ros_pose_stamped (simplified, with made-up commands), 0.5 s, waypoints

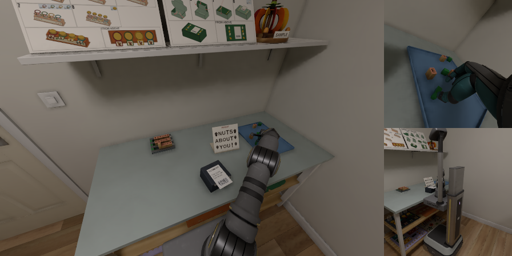R 487 -532 62, 27 -6 -96, 59 -78 22, 18, tips 13 19 104, 13 61 105, 6 37 62. Base. Camera 20 126 676, 74 -28 -62, -36 -93 0
pose: {position: {x: 0.4868, y: -0.5322, z: 0.0623}, orientation: {x: 0.935, y: 0.325, z: 0.117, w: 0.076}}
gripper: {position: 0.0177}
thumb: {thumb_x: 0.0130, thumb_y: 0.0185, thumb_z: 0.1041}
index: {index_x: 0.0127, index_y: 0.0607, index_z: 0.1048}
middle: {middle_x: 0.0056, middle_y: 0.0368, middle_z: 0.0619}
base: {forward: 0.0000, left: 0.0000, turn_left: 0.000}

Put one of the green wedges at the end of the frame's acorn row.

pose: {position: {x: 0.4906, y: -0.5367, z: 0.0300}, orientation: {x: 0.936, y: 0.323, z: 0.118, w: 0.079}}
gripper: {position: 0.0174}
thumb: {thumb_x: 0.0130, thumb_y: 0.0205, thumb_z: 0.1041}
index: {index_x: 0.0127, index_y: 0.0601, index_z: 0.1048}
middle: {middle_x: 0.0056, middle_y: 0.0369, middle_z: 0.0612}
base: {forward: 0.0000, left: 0.0003, turn_left: 0.000}
